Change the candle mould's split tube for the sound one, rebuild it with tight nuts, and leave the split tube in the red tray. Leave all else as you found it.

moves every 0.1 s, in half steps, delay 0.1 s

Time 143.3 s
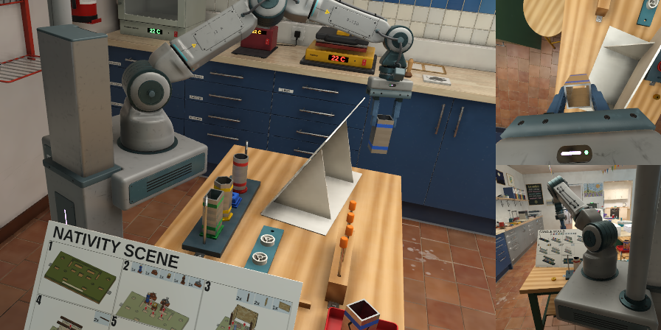C527 R606610552500599486400500502044e519540572

R466396518500500500500
R456404523
R442416532
R424444542500498500500
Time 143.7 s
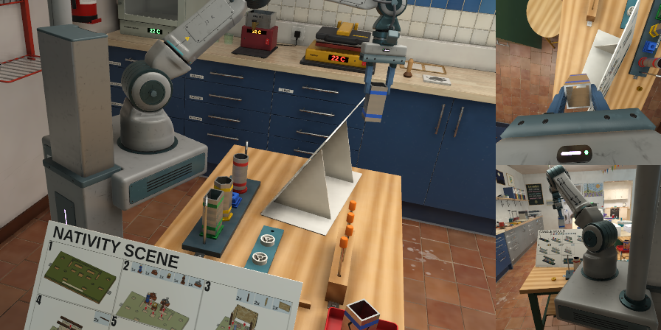C527 R596590557500599486400500502044e509529573

R412472549
R405492553
R403498552
R403508552499498502500
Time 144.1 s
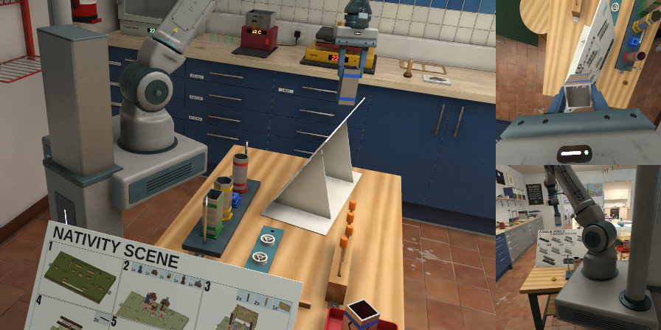C527 R580586567501599486400501501044e494519576

R405518553
R409534552
R412546549502498501500
R417554546
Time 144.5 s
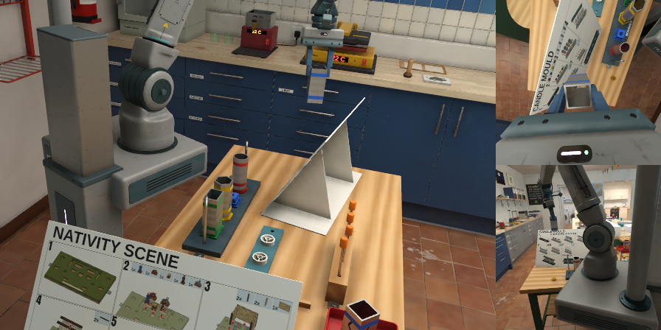C527 R560592578500599486400500500044e477510575

R419558544
R419560544
R419560546499498502500
R419560544
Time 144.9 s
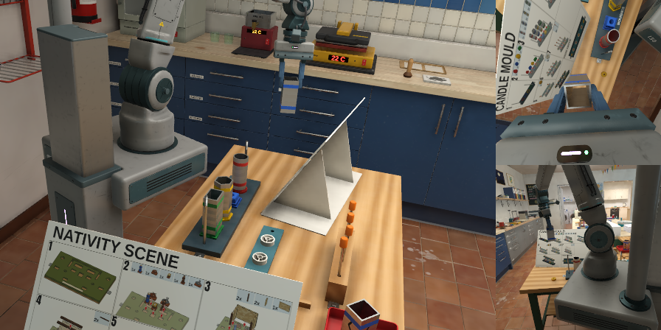C527 R542604587501599486400500499044e467507573

R426556542
R442544532
R459528522
R480514511
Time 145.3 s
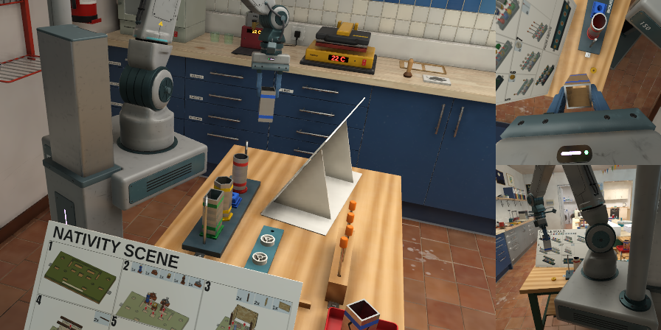C527 R527616596500599486400500498044e462506574

hold
hold
hold
hold
hold
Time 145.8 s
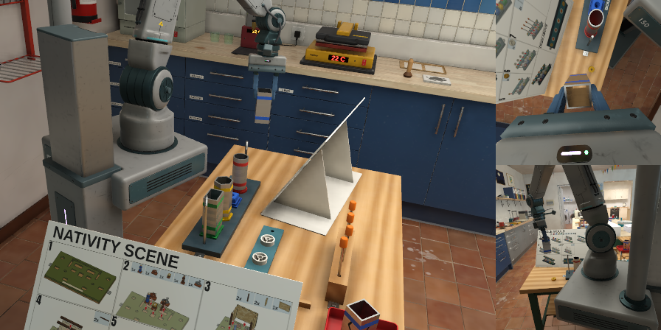C527 R527616596500599486400500498044e462506574

hold
B496500497
B486500487
B472501473
B458502459
